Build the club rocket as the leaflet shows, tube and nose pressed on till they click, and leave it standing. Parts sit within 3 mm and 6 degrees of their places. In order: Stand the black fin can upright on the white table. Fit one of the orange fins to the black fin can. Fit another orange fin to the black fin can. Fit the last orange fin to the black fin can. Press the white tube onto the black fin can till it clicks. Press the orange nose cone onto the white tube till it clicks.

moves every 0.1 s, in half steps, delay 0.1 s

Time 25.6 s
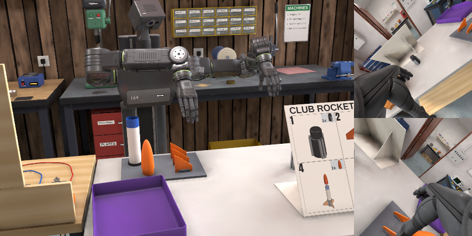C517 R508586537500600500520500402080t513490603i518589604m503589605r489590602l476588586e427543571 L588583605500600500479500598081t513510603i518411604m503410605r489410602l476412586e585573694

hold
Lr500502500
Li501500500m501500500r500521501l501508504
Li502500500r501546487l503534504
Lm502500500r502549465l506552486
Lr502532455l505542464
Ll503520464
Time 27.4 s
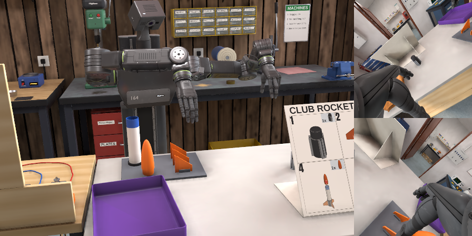C517 R508586537500600500520500402080t513490603i518589604m503589605r489590602l476588586e427544571 L589586602496600497478502597081t513511603i520411604m506410605r492467556l482467550e585576692

L510522454491498508500e507536462
L508522448491500508500e507532457
L505520442491500505500e507530451
L503518436e509522444
L501514432493500501500e508522440
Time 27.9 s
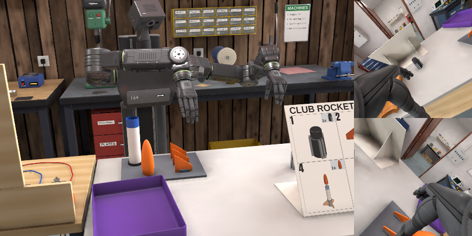C517 R508586537500600500520500402080t513490603i518589604m503589605r489590602l476588586e427544571 L592590592491599492477506597081t513511603i520411604m506410605r492467556l482467550e587582684

L500510431493502498500e508514440
L499506432493502495500e507510441
L498502435493502492500e506502444
L498496438495502491500e506496447
L499492442496502490500e506492449
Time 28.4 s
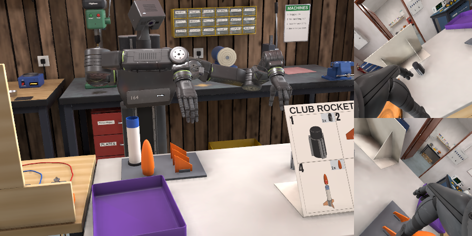C517 R508586537500600500520500402080t513490603i518589604m503589605r489590602l476588586e427543571 L592593578492599489478509597081t513511603i520411604m506410605r492467556l482467550e588585673

L502490448496502490500e504490454
L503488455496500490500e504486462
L505488463496500490500e502488466
L503488470496500490500e503484476
L503490479498500491500e503486482
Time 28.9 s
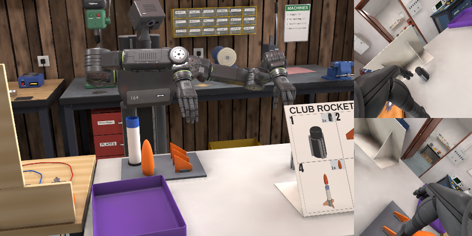C517 R508586537500600500520500402080t513490603i518589604m503589605r489590602l476588586e427543571 L593591567498599487479512597081t513511603i520411604m506410605r492467556l482467550e589582664

L501490486499498493500e501492486
Le501496492
L500496497
L500498500499500498500
hold
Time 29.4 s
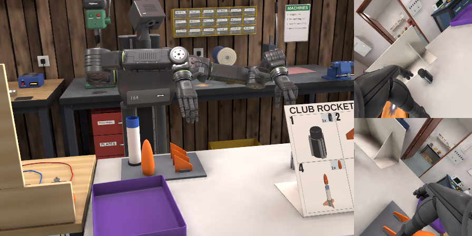C517 R508586537500600500520500402080t513490603i518589604m503589605r489590602l476588586e427544571 L594590564502599487479513597081t513511603i520411604m506410605r492467556l482467550e590580661

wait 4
L495496504
hold
hold
hold
R483486502e489484502 L498502491t500498500i500504501m500502500
R464474505e471464507 L500506479503500500500t500493501i500508501m500507500
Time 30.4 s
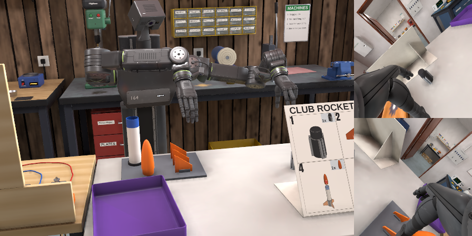C517 R508586537500600500520500402080t513490603i518589604m503589605r489590602l476588586e427544571 L594590564503599486479514597081t513511603i520411604m506410605r492467556l482467550e590580661

R434454507e442434516 L501514456506500500500t500491501m500512500e492516443
R407438507e419412529 L501522438507500502500t500492501i500505500m500510500e489510427
R385432508e400402540 L501526425508500501500t500494500i500505500m500505500e487500418
R370436513e390402554 L501526419508500501500t500494500i500503500l500500499e484496415
R362448515e384414562 L502528418508500501500t500481500i500509501m500508500r500499498l500500498e480490414
